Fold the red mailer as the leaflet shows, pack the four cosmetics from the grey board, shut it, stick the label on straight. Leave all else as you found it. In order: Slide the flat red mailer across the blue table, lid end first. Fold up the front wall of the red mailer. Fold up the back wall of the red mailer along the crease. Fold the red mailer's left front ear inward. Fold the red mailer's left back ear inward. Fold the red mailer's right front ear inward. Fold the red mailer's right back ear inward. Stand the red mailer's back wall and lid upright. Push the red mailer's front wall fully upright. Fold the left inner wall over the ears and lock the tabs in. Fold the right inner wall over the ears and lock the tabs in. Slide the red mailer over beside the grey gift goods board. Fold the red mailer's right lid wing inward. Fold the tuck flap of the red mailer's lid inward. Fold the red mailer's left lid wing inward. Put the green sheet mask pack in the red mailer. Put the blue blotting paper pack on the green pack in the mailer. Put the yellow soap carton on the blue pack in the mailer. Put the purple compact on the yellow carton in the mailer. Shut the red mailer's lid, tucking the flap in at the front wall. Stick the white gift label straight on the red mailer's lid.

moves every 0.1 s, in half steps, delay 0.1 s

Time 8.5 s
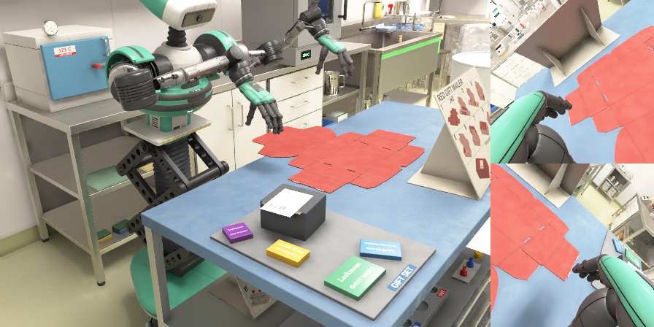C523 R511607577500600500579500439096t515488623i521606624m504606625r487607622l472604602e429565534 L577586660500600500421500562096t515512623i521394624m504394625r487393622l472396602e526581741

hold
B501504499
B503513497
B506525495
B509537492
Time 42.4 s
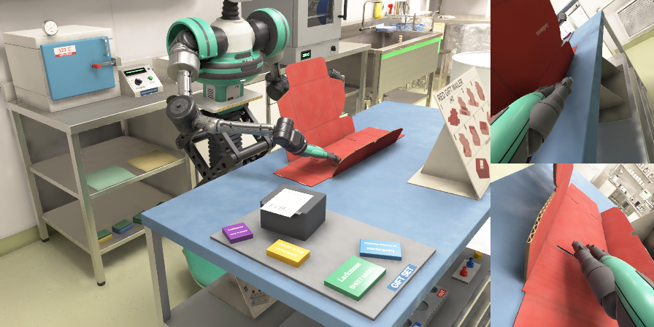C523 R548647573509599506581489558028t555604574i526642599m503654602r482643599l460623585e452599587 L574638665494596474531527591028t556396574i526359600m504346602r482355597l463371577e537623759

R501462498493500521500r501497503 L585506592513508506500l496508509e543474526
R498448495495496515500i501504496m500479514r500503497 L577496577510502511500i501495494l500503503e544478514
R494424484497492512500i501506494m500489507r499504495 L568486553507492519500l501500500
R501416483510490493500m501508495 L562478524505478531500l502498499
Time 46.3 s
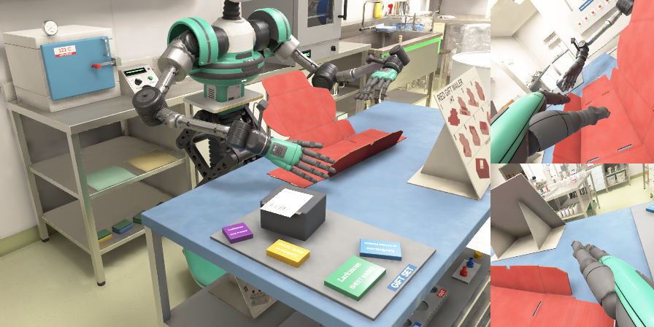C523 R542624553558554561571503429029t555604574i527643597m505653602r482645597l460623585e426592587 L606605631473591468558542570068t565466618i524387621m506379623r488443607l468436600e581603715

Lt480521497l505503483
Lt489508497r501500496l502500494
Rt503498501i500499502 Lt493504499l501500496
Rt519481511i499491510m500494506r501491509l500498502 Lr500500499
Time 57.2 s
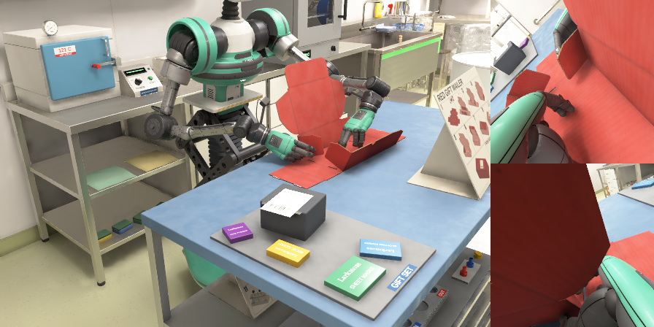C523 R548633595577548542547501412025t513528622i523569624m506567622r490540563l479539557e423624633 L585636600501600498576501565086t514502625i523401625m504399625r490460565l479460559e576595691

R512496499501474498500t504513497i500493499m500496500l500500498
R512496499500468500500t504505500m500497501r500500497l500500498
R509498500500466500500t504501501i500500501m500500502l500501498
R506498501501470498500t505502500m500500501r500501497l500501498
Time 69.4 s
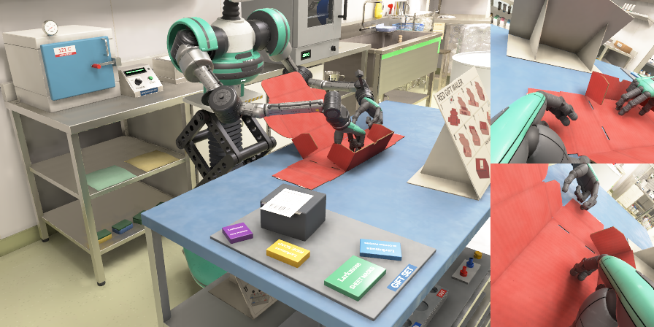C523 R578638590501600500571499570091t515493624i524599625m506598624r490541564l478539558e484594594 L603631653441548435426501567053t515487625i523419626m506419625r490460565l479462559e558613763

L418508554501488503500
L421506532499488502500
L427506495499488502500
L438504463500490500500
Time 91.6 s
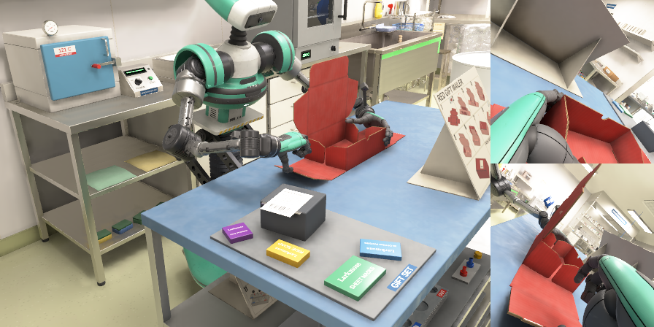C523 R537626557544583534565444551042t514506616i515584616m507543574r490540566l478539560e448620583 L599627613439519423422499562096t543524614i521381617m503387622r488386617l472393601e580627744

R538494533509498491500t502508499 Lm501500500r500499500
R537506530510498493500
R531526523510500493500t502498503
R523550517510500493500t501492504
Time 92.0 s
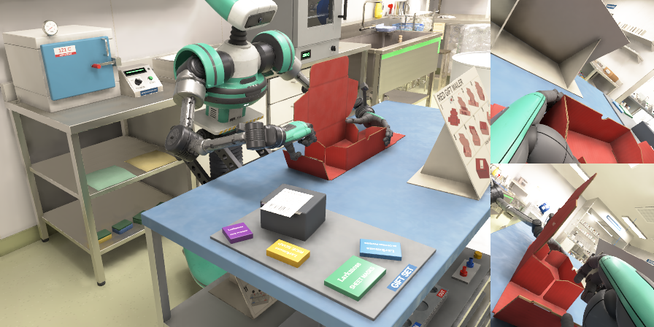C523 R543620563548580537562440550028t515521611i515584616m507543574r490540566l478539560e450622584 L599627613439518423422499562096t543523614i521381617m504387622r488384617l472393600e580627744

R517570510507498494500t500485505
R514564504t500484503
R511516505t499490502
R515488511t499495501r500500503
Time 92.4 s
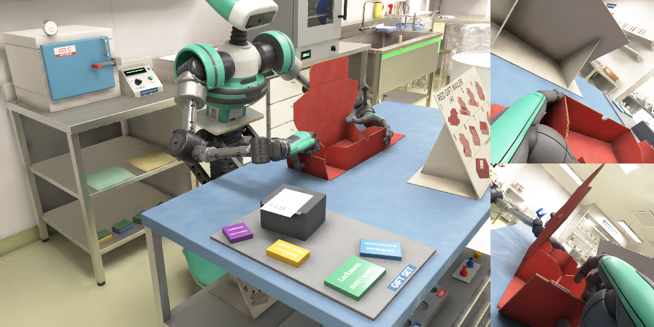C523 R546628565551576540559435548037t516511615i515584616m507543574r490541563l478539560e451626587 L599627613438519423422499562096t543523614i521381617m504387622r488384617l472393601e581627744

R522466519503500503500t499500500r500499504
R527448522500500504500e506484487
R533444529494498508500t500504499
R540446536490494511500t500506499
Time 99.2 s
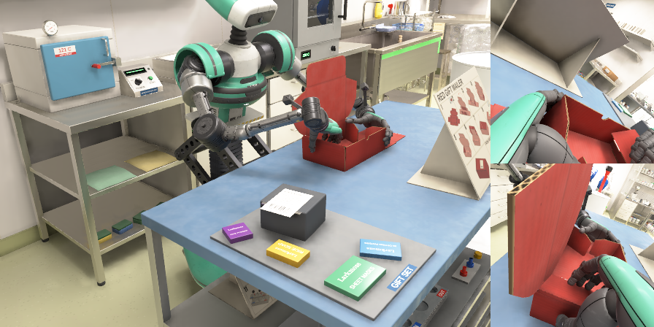C523 R555627587489593535572483567048t515519624i521579626m505587624r488588621l474579609e473613581 L599627613438518424422499563096t543523614i521381617m504387622r488384617l472393601e580628744

R490548493493496525500r499498501
R488552492493496525500r500499500
R488556492492496523500
R488558492492496523500l498498501
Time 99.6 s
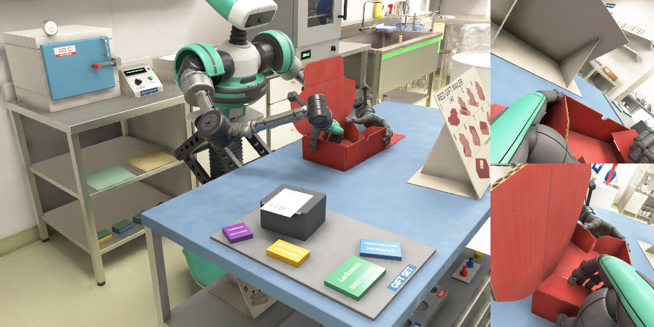C523 R555627586482593533571489570050t515520624i521580626m506589624r488590621l475581609e476610580 L599627613438518424422499563096t543523614i521381617m504387622r488384617l472393601e580628744

hold
R503506493502500501500 L503506493502500501500
Rl498499500
hold
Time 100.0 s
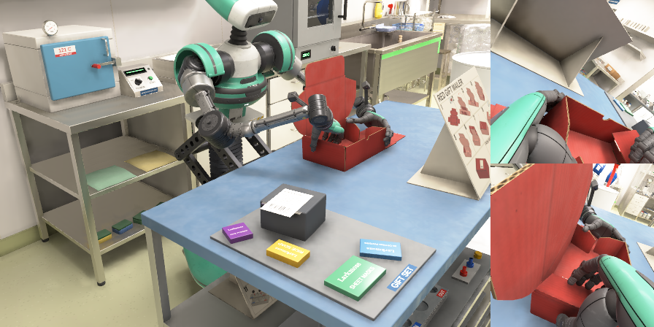C523 R556627586484593534570486570048t515520624i521578626m505587625r488589621l474580609e477611581 L600626613438520424422495563096t535523615i522384618m504387622r488384617l472393601e582626744

Rr499499500 Lr500501500
Rl499499500
R500510496
R503508499496502505500r500499500 L496518494
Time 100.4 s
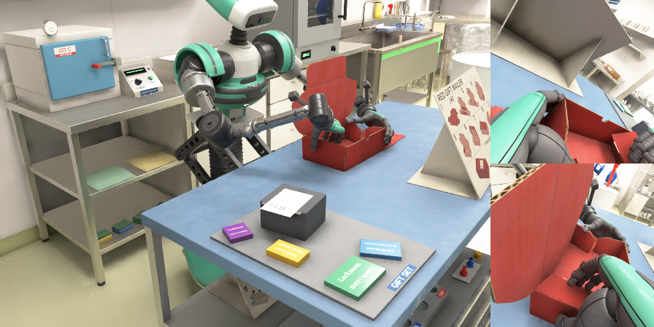C523 R556626586483593533570488570048t515519624i521577626m505586625r487588621l473580609e477610581 L600625613438519424422496563096t534523616i521384619m504387622r488385617l472393601e582626744

R504508502494504504500l500499500 L495522496
R505506503494506504500r500498500 L495524496
R507508503l500499500 Lr500499500
R505512503498502504500
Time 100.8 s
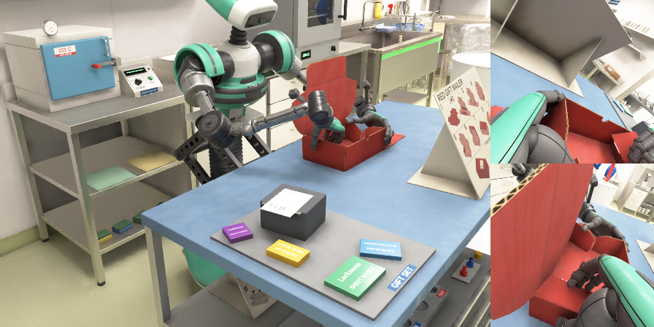C523 R556626587482594530572491569048t514516625i521575625m505584625r487587621l473579609e477610580 L600626613438519424422496563096t535523615i522384619m504387622r488385617l472393601e582626744

R504516502r500499500l500499500
R503520499497500505500 Lr500501500
R499524497
R497528497499500506500
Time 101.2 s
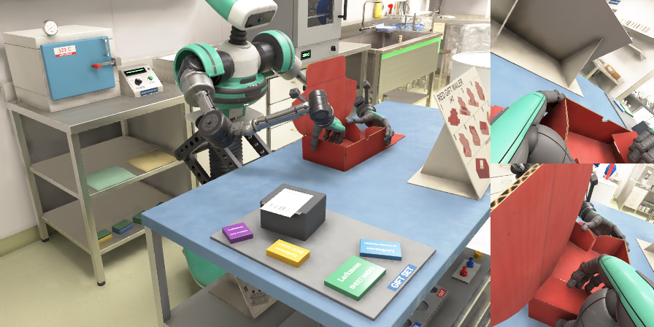C523 R557626587482594530572492569049t514514625i521575625m506582624r487586621l473578609e477610581 L600626613438519424422496563096t535523615i522384618m504387622r488385617l472393601e582626744

R497532497498500508500
R495536496499498511500
R494540495499498513500
R504504495500500500500 L504504495500500500500
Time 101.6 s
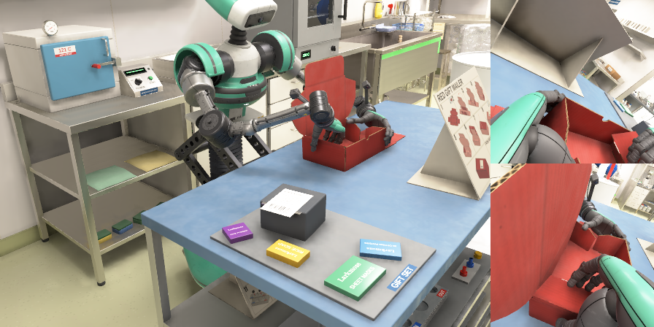C523 R557627587481593530572492569049t514516624i521576625m506584623r487586621l473578609e477610581 L600626613438519424422496563096t535523615i522384618m504387622r488386617l472393601e582626744

hold
Li499499499m500496497r500497498l500493495
Ll500492494
hold
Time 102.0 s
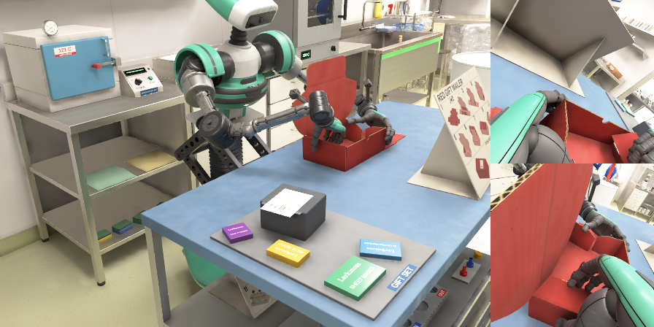C523 R557626587482594530572491569049t515515625i521575625m505583625r487586621l473578609e477610581 L600625613438520424422494562096t528523616i521385619m504385620r488384616l472390599e583625744

hold
R503504495504504495500r500499500l500499500 L494518499t490501501
R502500492510508489500t501505499r500498500l499500500 L490526502494502495500t488501501
R502496492514510484500t500501500i500503500m499496500r500497500l500502500 L487530500492502494500t485500501
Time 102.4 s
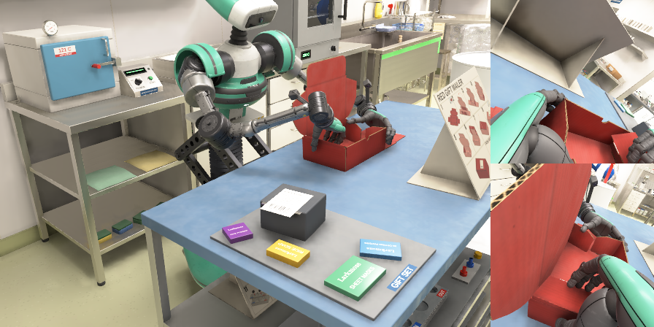C523 R557626586485593533573488568048t515515625i521575625m505583625r487585621l473578609e477611581 L600625613438519424422494562096t531524616i521384618m504383619r488383615l472386595e583625744

R503492495517510482500t500498500i500505500m499498500r500496500l500505500 L486532502494502495500t479499501
R506492501516506485500 L488530503496502494500t474499500
R510496502511504490500i500502500m500499500r500497500l500502500 L490528502496502494500t470500500
R511500505m500499500 Lt467501499i500502501
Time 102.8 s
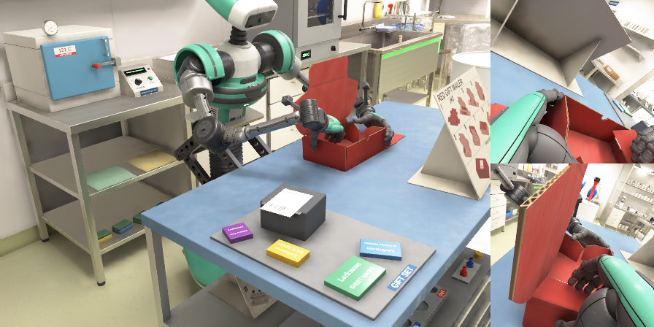C523 R558625586498590543574473561054t515511625i521579625m504580625r487581621l473582609e473615582 L599626613438518424422496563096t539522616i521382617m504383619r488383615l472386595e581626745

R508502506501502498500t500506500i500498500r500496500l500495500 Lt466502500
Rt500514499i500495500m500498500r500494500l500494500 Lt465502499
Rt501523498i500491499m500496499 Lt464502499i499503501
Rt502530495i500488498m500494498
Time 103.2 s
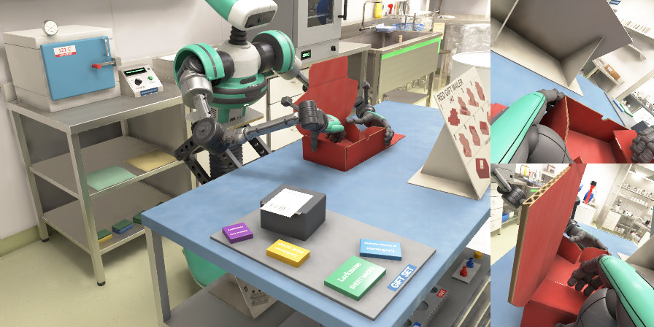C523 R558624587500590544574471560054t515509624i521576625m504579625r487577621l473577609e472615582 L599626613438518424422495563096t537523615i522382617m504383619r488383615l472386595e581626745

R507502503t502526496i500493499m500496499 Lt464501499
Rt501518498i500500499m499500500r500498500 Lt462500498i500502502
Ri500503501m500502501
Rt501514499i500504501r500498500 L489530499t459502497i501500500m500497498r500497498l500497497
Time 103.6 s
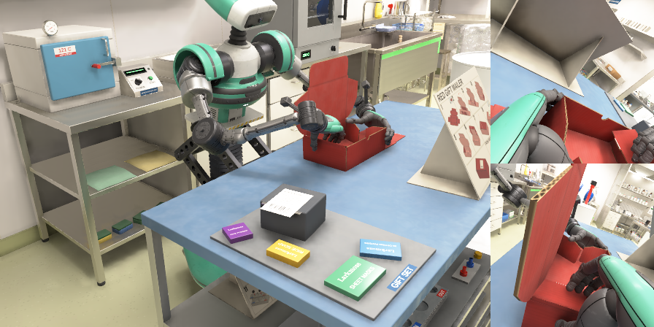C523 R558625586500590544574471560044t515513624i521569624m504575624r487577622l473576609e472615582 L599626614438520424422495563096t535525615i520382617m504383619r488383615l472386595e582625745

R504502500t501512499i500504501m500502500r500499500l500501500 L487524499t460503496i501500499
R496502494499498502500t501506499i500506500m500503500r500502500l500504500 L485514500t459503496r500497498
R496502494t501502500i500508501m500504501r500504500l500505500 L487508500t461502496i501500499
Rt500499500l500505500 L487506500t469503496r500501501l500499499
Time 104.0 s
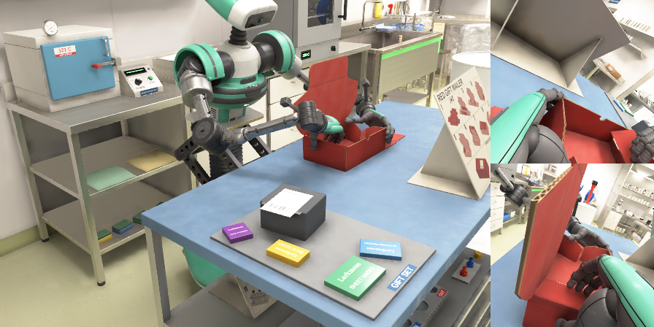C523 R557625586499590544574471561046t515515624i521575625m504578625r487579622l473579609e472615582 L599624614438520424422495562096t527527614i521381616m504380617r488380613l472385594e583624746

Ri500504500r500502500 L487508500t485498501i500503502m500502501r500506505l500504504
R502500501t500499500m500501500 Lt492491504i500506503m500504501
R505500504 Lt494484507i500511505m500506502r500505503
R508500506t500501500i500499500m500499500r500499500 Lt493486506r500506502
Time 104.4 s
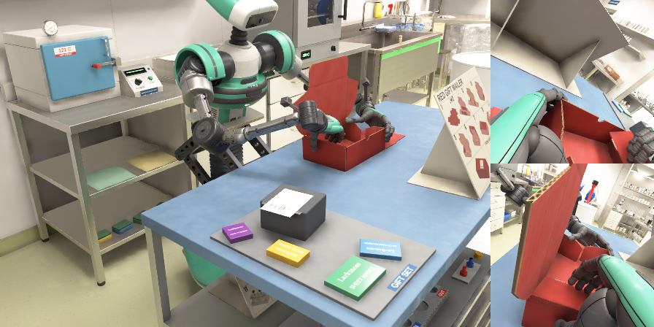C523 R558625586499590544574471561052t515512624i521580625m504580626r487582622l473582609e472615582 L599623614438519424422496563096t524523617i521382616m504383618r488383616l472388597e583624746

R508502506t500503500i500499500 Lt491492503l500502501
R506502505t500506500r500496500l499496500 Lt489498501i500506503m500501501r500503501l500502502
R505502504t500514499i500496500m500498499r500494500l499494500 Lt489503499i500504503r500501500l500502502
Rt500521498i500492500m500496499 Lt489506498i500503502m500499501
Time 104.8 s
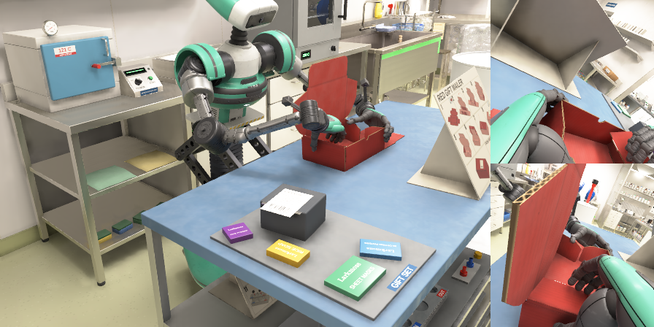C523 R558625586499590543574472561055t516509624i521579625m504579626r488580622l473580609e472615582 L599624614438518424422498563096t526514620i521385617m504386619r488385617l472390598e582625746

Rt500524497i500491499m500496499r500497499l500498500 Lt490507497i500503502
Rt500522497i500494499m500497499r500497499l500499500 Lt490507497i501503502r500499500
Rt499515498i500499500m500499500r500498500l500499500 Lt490505497i501502501
Rt499513498i500502500r500499500 Lm500499499
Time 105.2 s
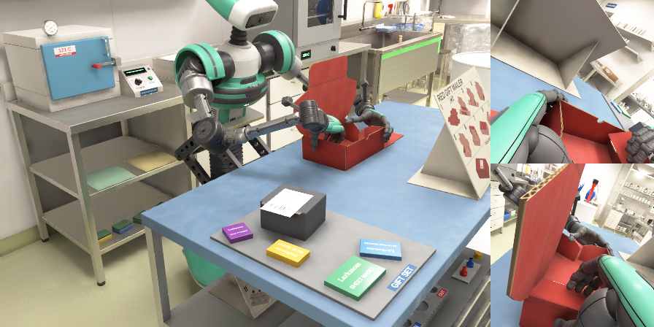C523 R558625586498590543574472561044t517514624i521570624m504575624r488577621l472577609e472615582 L599624614438518423422498562096t527522617i520383617m504385620r488385617l472392600e581626746

Rt499511499i500503501
R501498498503498499500t499508499i500504500m500502500r500501500l500501500 Lt487502499
R497496492503498497500t499503500i500506501m500504501r500502500l500505500 Li500502501l500501501
R495490491504500495500t498499500i500508500m500506500r500504500l501506500 L491506500t488504499i500499500m500497499r500497498l500501500
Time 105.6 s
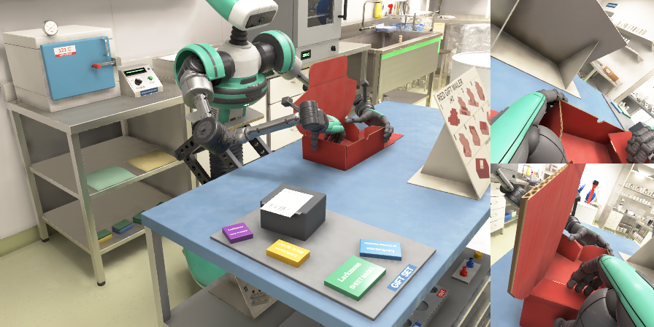C523 R558624586498590544573471561045t517514624i521574625m504576625r488578622l472576609e472615582 L599624614438518424422497562096t527524616i521383617m504384619r488385617l472392600e582625746

R497486492504502495500i500505500m500503500r500502500l500505500 L491502500t489505498i501496497m500494496r500493495l499494495
R497488497503502497500t499496500i500505500m500504500r500504500l500504500 L490500502t489505497i501494495m500492494r500492494l499490492
R498492499t500497500r500502500l500503500 L494500504t489505496i501494495r500493495l499490492
R500496500 L497502503t492505497m500497498l499493493
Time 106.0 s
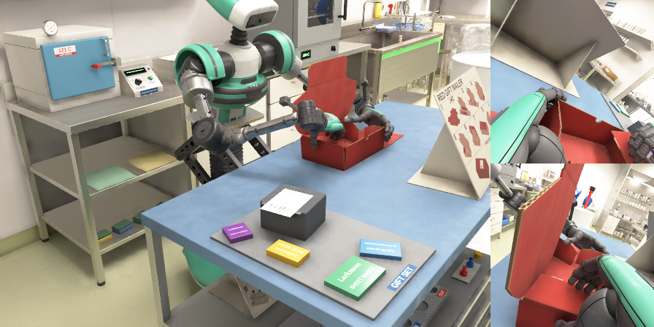C523 R558622585501589546573468560053t515513624i521580625m504581625r488581622l473582609e472615582 L598623614438518424422498563096t523527614i521379615m504379616r488379613l472387596e582625746

Rl500501500 Lt490504497i500498498
Lt490503498
Rt500501500 Lt489502498
Lt492501498i500499499r500502501l500499499
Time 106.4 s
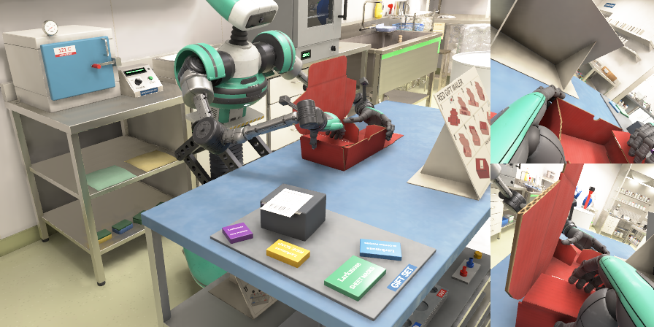C523 R557622585502589546573467560057t515510624i521582625m504583625r488583622l473585609e472615582 L598622614438518424423498563096t520531612i521375611m504376614r488375610l471382592e582625746

Lt495497501i499502501m500501500r500505503l500501501
R499502502 Lt496493504i499504503m500503501r500500499l499497497
Lt496490506i499506504m500504501
R499500502 Lt496490505i499506503r500502502l500501500
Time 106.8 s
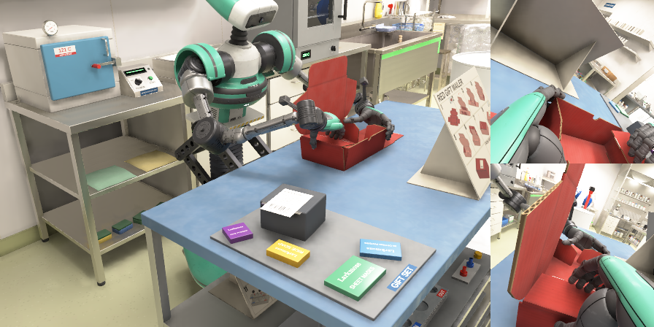C523 R557622585502589546573467560057t515511624i521582625m504583625r488583622l473585609e472615582 L598622615438518424423498563096t520528614i521376611m504377614r488377611l471382591e582625746

Lm500502501r500504504l501503503
Lt495497501r500505504l501504504
Rt501502500 Lt495501500i500501502m500501502r500504503l500502502
L496506500499502502500t495502499r500502501l500501501
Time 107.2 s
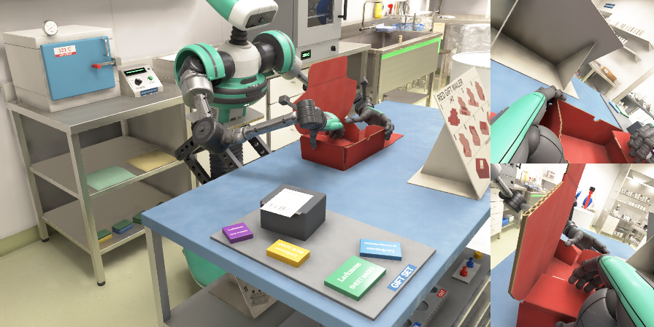C523 R557622585502589546573467560057t515510624i521582625m504583625r488583622l473585609e472615582 L598622615438518424422499563096t521521617i521379613m504380615r488380614l472385594e582625747

L496504500503502503500t494504498i500500501m500499500r500499499l500498498
L494502499506500505500t495507496i499500500m500497499r500496497l499496496
Rr500499500 L493500501506500507500t495507496l499495496
Rt500502500 Lt495506497i498500500r500497498
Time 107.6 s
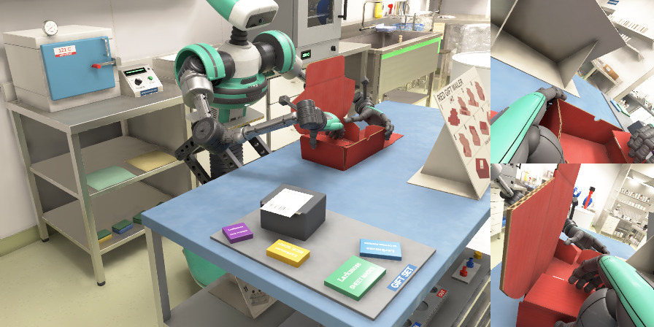C523 R557622585501589546573467560057t515511624i521582625m504583625r488583622l473585609e472615582 L598622615437519424422495563096t518526615i523377613m504378615r488378612l472384593e583624747

L496502500501502503500t496503498
R501502503 Ll500499499
R503502508499498502500 Lt497501499i497502501
R505504513498498504500i500499500m500499500
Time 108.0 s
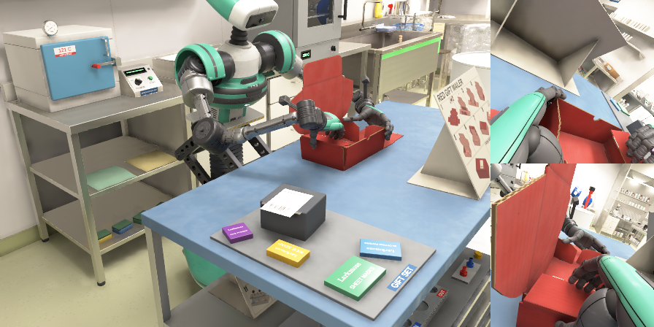C523 R557622585502589546573467560056t515511624i521582625m504583625r488583622l473585609e472615582 L597621615437518425423493563096t516530612i522376613m504377615r488377611l471381590e583623747

R506504511497498503500t500501500l500499500 Lt497500500
R507504510497498503500t500504500i500498500l500495500 Li497503502
R507502508497498503500t500508500i500497500m500499500 Lt497499500
R506502507m500499500l500496500 Lt497499500
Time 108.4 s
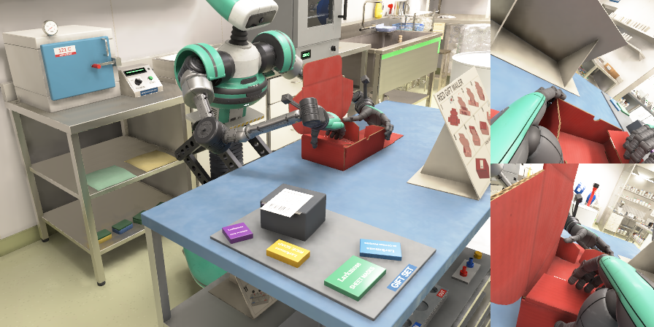C523 R558622587499590544573470562055t515511624i521581625m504582625r488583622l473583609e473615582 L597621615437518425423493563096t515531612i522376613m504377615r488377611l471381590e583623747

R503502503499500502500t500508500i500497500m500498500l500497500 Lt497498501i498503502
hold
Rt500505500i500499500m500499500 Li498504502
Rt500503500i500501500 Lt498498501
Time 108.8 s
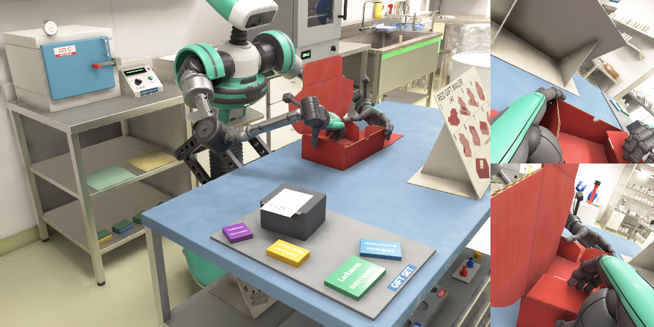C523 R559623588497590543573472562052t515513625i521578625m504581625r488583622l473578609e474614582 L597621615437518425423493563096t515529613i521377613m504377615r488377611l471381590e583623747

R501502503499500502500t500508499i500499500m500499500r500499500
R498506504497500503500
R497510505493498506500 Lt498499500
R497512507493498506500m500498500
R498512508495498506500t500507500r500499500
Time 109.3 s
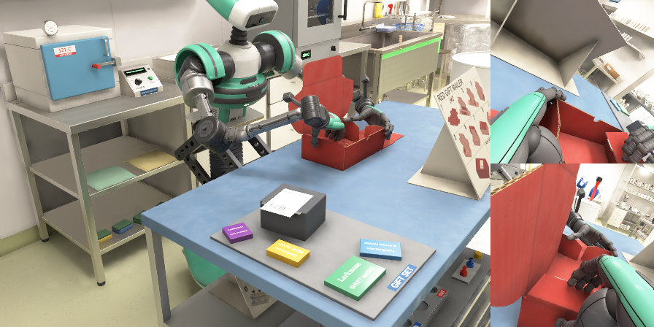C523 R558623588496591541573475563050t515514624i521577625m504581625r488583622l473578609e473614582 L597621615437518425423493563096t515529613i521378614m504377615r488377611l471381590e583623747

R497514505496498509500t500510499i500496499m500495499r500499500l500497500
R498514504496496509500t501511499i500495499m500495499 Lt498499500
R500514504496496509500t501512498i500495499m500494499r500498500 Lt498500500
R498514504497496507500t501513499i500496500m500495500l500498500
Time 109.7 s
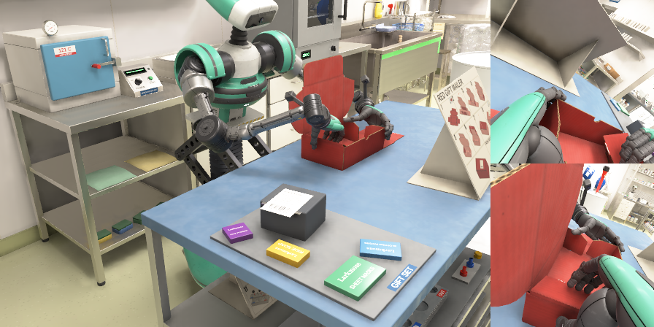C523 R557625588490592537574482565045t515517624i521575625m504579625r488582622l473577609e474613581 L597621615437518425423493563096t515529613i521378614m504377615r488377611l471381590e583623747

R498514504496498505500t500514498i500496500m500495500r500498500l500498500 Lt500502499i499503501m500501500r500503502l501502502
R498514504497498503500t500514498i500496499m500495499r500498500l500498500 Lt500498501i499504502m500502501r500507505l501506505
R499514502498498504500t500514497i500495499m500494499r500498500l500497500 Lt500496502i500504502m500503501
R499514502497498505500t499514497i500494499m500493499r500498500l500497500 Lt500494503
